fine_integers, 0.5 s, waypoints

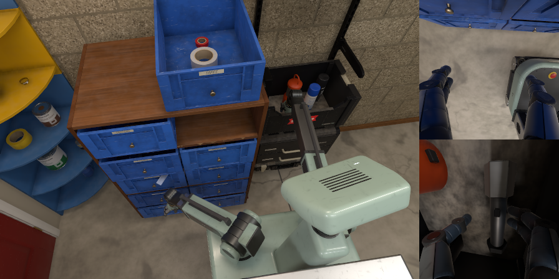R 783 -265 698, 20 2 -98, -98 -3 -20, 63, tips 0 -40 146, 12 40 146, -12 40 147. L 323 451 547, 0 0 -100, 0 -100 0, 126, tips 0 75 145, 12 -74 147, -12 -74 147. Camera -186 284 2017, 55 -4 -84, -13 -99 -4
78328,-26459,69798,-21455,20697,-1925,6319,0,-4027,14569,1152,4007,14648,-1151,3999,14658,32257,45068,54716,31411,0,-3,12610,0,7515,14544,1152,-7410,14652,-1151,-7410,14652

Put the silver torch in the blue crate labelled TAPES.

78170,-26462,69383,-21452,20698,-1926,3200,0,-2104,14280,1151,2486,14510,-1151,2427,14514,32254,45066,54726,31413,-1,-7,12610,0,7515,14544,1151,-7410,14652,-1152,-7410,14652
